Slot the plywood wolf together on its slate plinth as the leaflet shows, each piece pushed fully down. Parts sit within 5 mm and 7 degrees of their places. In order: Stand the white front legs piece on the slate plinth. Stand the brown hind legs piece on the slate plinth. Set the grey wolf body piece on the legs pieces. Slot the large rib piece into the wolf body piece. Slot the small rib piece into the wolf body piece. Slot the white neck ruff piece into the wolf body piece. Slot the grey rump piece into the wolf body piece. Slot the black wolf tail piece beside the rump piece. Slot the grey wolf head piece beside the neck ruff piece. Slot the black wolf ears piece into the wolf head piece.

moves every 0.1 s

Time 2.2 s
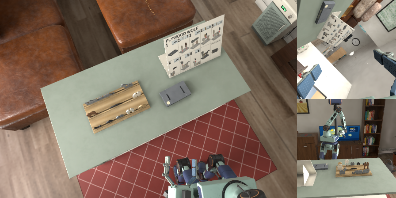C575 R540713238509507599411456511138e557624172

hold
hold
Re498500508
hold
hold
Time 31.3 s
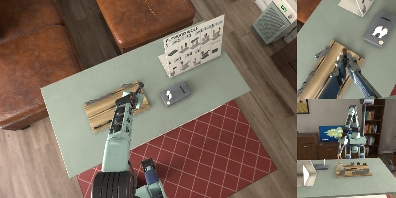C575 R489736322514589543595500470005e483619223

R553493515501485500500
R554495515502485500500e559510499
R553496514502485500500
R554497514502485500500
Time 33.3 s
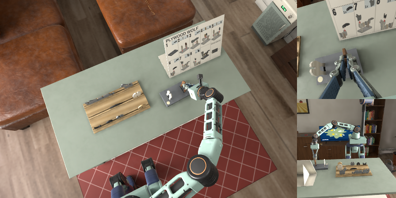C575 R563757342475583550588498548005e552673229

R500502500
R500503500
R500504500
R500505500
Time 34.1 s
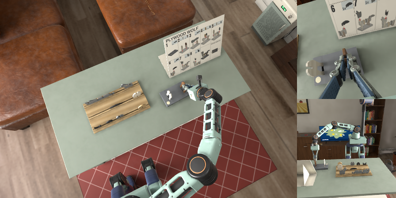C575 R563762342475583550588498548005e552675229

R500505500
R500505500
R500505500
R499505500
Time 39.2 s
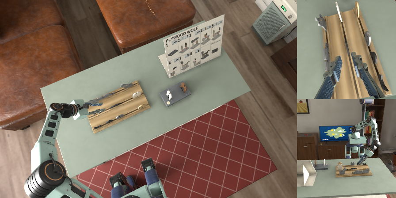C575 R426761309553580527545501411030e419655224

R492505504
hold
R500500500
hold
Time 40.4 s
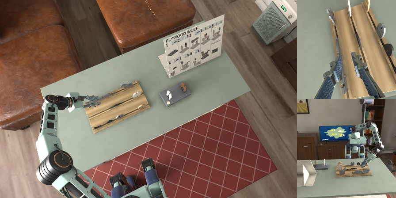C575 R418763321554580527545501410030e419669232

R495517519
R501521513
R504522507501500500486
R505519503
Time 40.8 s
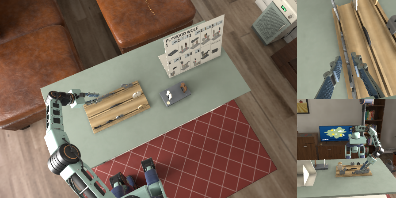C575 R418772327554580527544501410029e420681238

R503513502
R502507501
hold
hold
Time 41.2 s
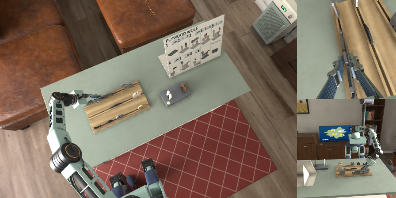C575 R419776327554580528544501410016e420683238

R500499500500500500484
hold
hold
hold
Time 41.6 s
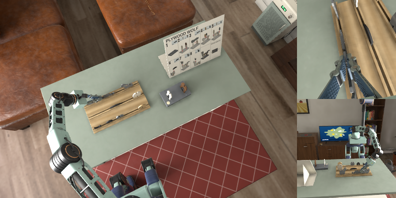C575 R419775327554580528544501410005e420683238

hold
hold
R500493500
R502485500
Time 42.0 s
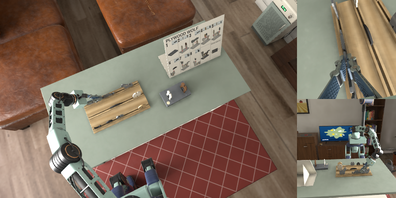C575 R419775327554580528544501410005e420682238

R511477501
R523475502
R535475503
R543477503499499500500
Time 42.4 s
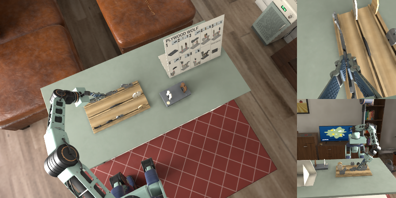C575 R426766328554580528545501411005e423670237

R547478503
R550479504
R549481503500500500500
R549482503
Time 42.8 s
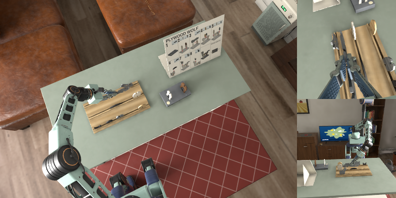C575 R450756330553580528546501411005e430656236

R549482504
R549484504
R549486503500499499500
R550487503e525483503
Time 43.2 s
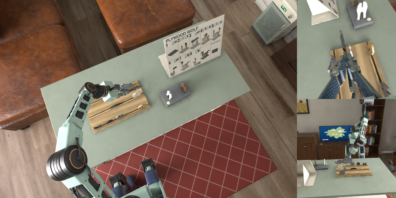C575 R471749332553580529546501411005e439647237

R552487504e527485504
R552489504
R552490504500499500500
R551492504
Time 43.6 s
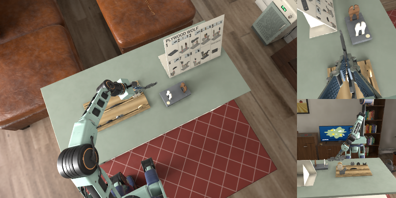C575 R494744333553580529547500412005e450641239

R552493504
R551495504
R552496504
R553497504501499500500
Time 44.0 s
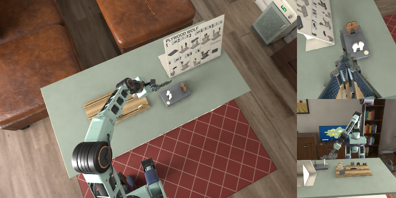C575 R517741335553579529547500412005e461640242

R553499503
R549501503500499500500
R545503504
R538505503
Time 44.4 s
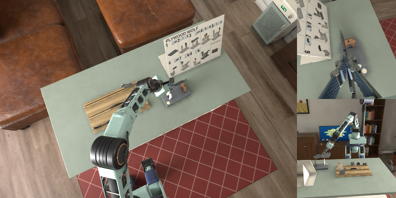C575 R538742337553580529548500413005e474641246

R527507502
R515508501
R506506500
R502502500
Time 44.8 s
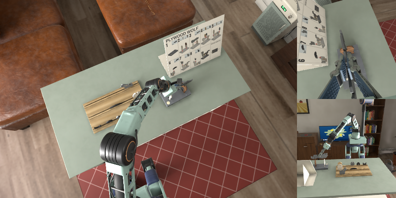C575 R547745337553579530549500413005e479643248

hold
hold
hold
R500502500
R500503500
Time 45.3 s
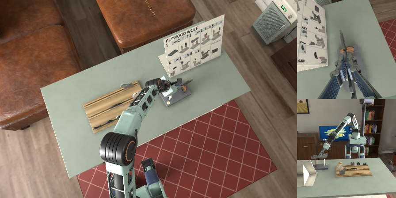C575 R547745337553579530549500413005e479644248

R500504500
R500505499500499500500
R500505499
R500505500
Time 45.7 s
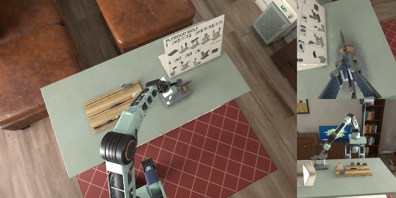C575 R547747337553579530549500413005e478644249

R499505501
R499506500
R500505500
R500505500
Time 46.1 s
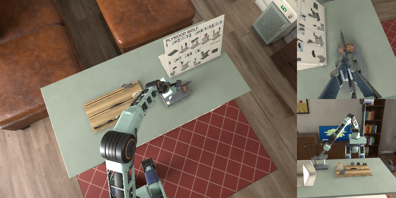C575 R546749337553579530549500413005e478646250

R500505500
R500505500
R500505500
R500505500
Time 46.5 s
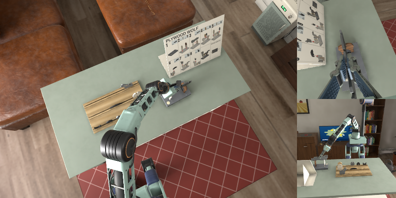C575 R547751337553579530549500413005e478647251

R500505500
R500506500
R500506500
R500505500
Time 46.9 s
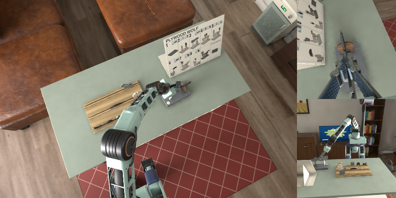C575 R547754337553579530549500413005e478648251

R500505500
R500505500
R500505500
R499505500
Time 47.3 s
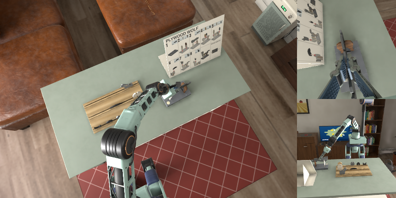C575 R547756337553579530549500413005e478650252

R499505500
R500505500
R500505500
R500505500
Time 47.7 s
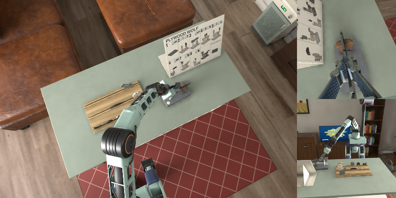C575 R546758338553579530549500413005e477651253

R500505500
R500505500
hold
R500500500
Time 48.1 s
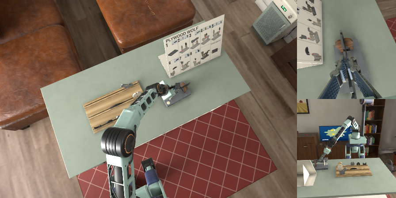C575 R546759338553579530549500413005e477652254

hold
hold
hold
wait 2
R500500500500500500511
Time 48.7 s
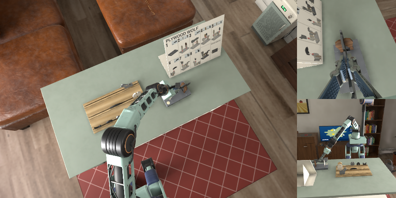C575 R546759338553579530549500413005e477652253

hold
hold
hold
R499497499
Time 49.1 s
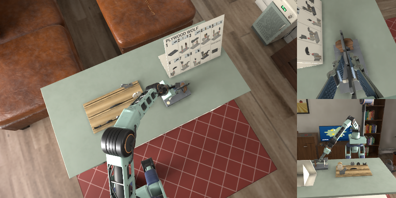C575 R546759338553579530549500413017e477652253

R497491498
R496482497
R494472497
R490467493500501501513
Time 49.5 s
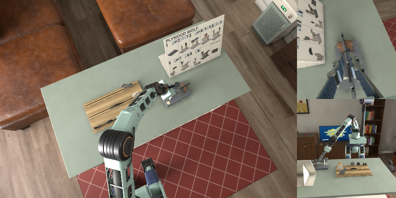C575 R545754337553579530549500413017e476647250

R482464485
R474470477499501501500
R467481471498501502500
R464492468498501502500
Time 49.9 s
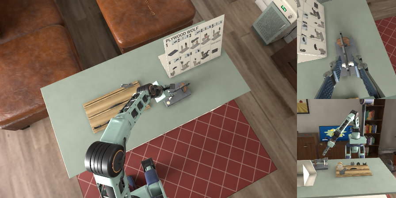C575 R534740327551581529548501413030e470634240

R462499466499502502500
R462504466499502502500
R462508467498501502500
R463513468498501501500
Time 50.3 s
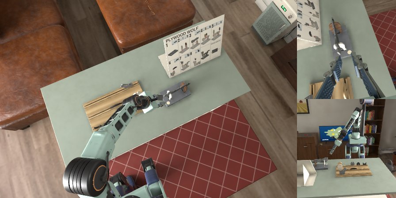C575 R520740314549582528547502412030e460627229

R464517468498502501500e480497486
R465521469498502502500e482499489
R466523471498501502500
R467524475498501502500
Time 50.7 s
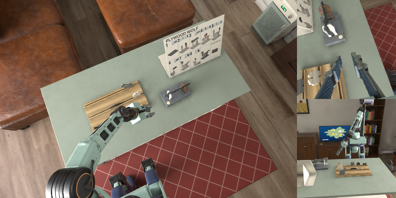C575 R504748301548584526546501411030e450627224

R470523481
R477519488499501501500
R484514497
R491509502
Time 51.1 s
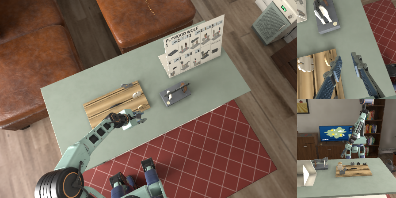C575 R492758294547585524545501411030e442631223

hold
R499501500500500501500
hold
hold
